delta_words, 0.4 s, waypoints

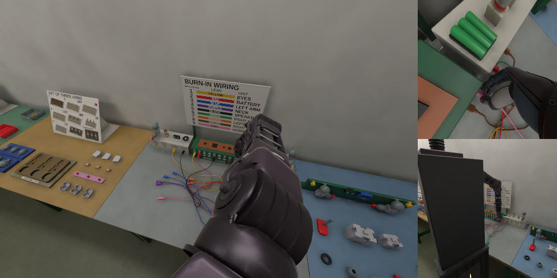R 149 743 504, -53 83 20, 77 56 -29, 5, tips 12 32 104, 21 49 105, 6 49 105, -8 36 47, -18 35 43. Base. Head -60 46. Camera 793, 0 72 69, 100 0 0

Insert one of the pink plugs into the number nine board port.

R up 2 away 13 tipaway 0 close 5t506535478i495479489m499482489r500500500l501499500 B500500500 E501500
